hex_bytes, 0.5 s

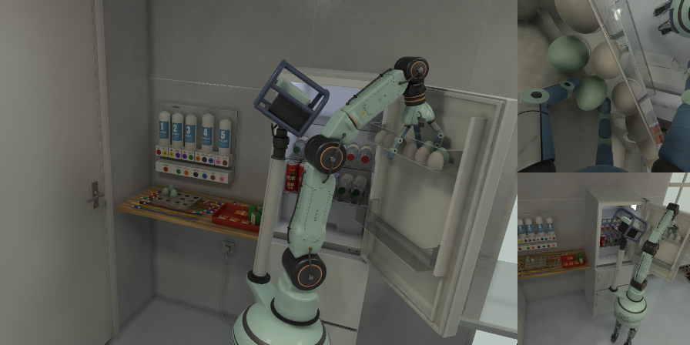R 531 265 1165, 34 94 5, -70 22 68, 96, tips 0 -46 146, 97 56 127, -7 7 147. Base. Camera 925, 2 31 95, 100 -7 0

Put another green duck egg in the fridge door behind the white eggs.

8128048267EA8297FD6E2800800800800800800800800800800800800
